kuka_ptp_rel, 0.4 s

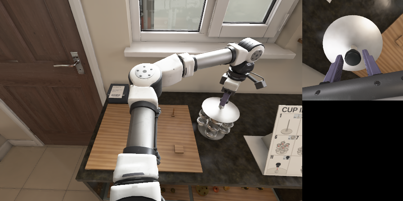R joints 10 101 86 80 80 96 52, 613 -453 213, 1 0 -100, -60 80 0, 43. Torso joints 644. Base. Head -15 43. Camera 250 -22 641, 71 -19 -68, -26 -97 0

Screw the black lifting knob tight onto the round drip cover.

PTP_REL {A1 0.05, A2 1.68, A3 2.06, A4 -0.19, A5 -1.99, A6 -1.63, A7 -46.57}
